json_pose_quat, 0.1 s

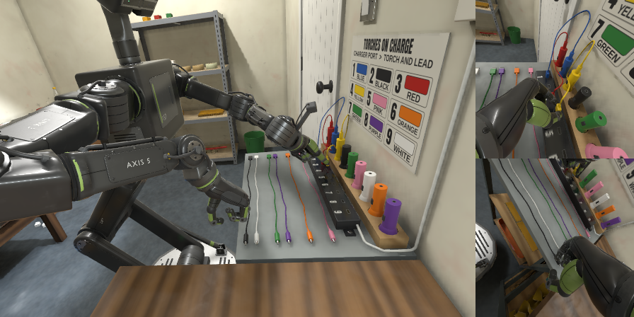R 296 -291 845, -15 -15 -98, 88 42 -20, 11, tips 17 28 106, 18 65 108, 6 43 75, -10 40 66, -21 39 60. L 587 -34 870, 71 -9 -70, 4 -99 17, 4, tips 13 -34 124, 16 -60 126, 7 -45 64, -10 -43 56, -22 -42 51. Base. Camera 396 -733 1241, -11 89 -44, 99 7 -11
{"right": {"position": [0.296, -0.291, 0.845], "rotation": [0.024, -0.526, -0.843, 0.106], "gripper": 0.011, "thumb": [0.017, 0.028, 0.106], "index": [0.018, 0.065, 0.108], "middle": [0.006, 0.043, 0.075], "ring": [-0.010, 0.040, 0.066], "little": [-0.021, 0.039, 0.060]}, "left": {"position": [0.587, -0.034, 0.870], "rotation": [0.070, 0.920, 0.049, 0.383], "gripper": 0.004, "thumb": [0.013, -0.034, 0.124], "index": [0.016, -0.060, 0.126], "middle": [0.007, -0.045, 0.064], "ring": [-0.010, -0.043, 0.056], "little": [-0.022, -0.042, 0.051]}, "base": [0.000, 0.000, 0.000]}

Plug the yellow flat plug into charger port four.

{"right": {"position": [0.296, -0.290, 0.845], "index": [0.018, 0.066, 0.107], "middle": [0.006, 0.044, 0.075], "ring": [-0.010, 0.040, 0.067], "little": [-0.020, 0.039, 0.059]}, "left": {"gripper": 0.000, "thumb": [0.015, -0.044, 0.121], "index": [0.017, -0.051, 0.123], "middle": [0.007, -0.045, 0.063]}}
